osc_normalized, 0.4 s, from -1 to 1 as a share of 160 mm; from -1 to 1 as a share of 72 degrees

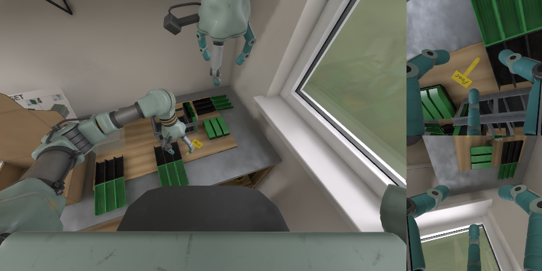R 445 -42 488, 28 -8 -96, 93 -24 29, 75, tips 0 -46 147, 39 22 147, -39 23 147. L 439 95 121, -12 -18 -98, -46 88 -11, 75, tips 0 46 147, 39 -23 147, -39 -23 147. Base. Head 0 54. Camera 100 1 678, 58 0 -81, 0 -100 0

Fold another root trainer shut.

[0.000, 0.002, 0.000, 0.000, 0.000, 0.000, -0.06, 0.000, 0.000, 0.000, 0.000, 0.000, 0.000, 0.000, 0.000, 0.000, -0.578, 0.096, -0.293, 0.006, -0.005, -0.321, -0.06, 0.000, 0.000, 0.000, 0.000, 0.000, 0.000, 0.000, 0.000, 0.000, 0.000, 0.000, 0.000, 0.000, 0.000]
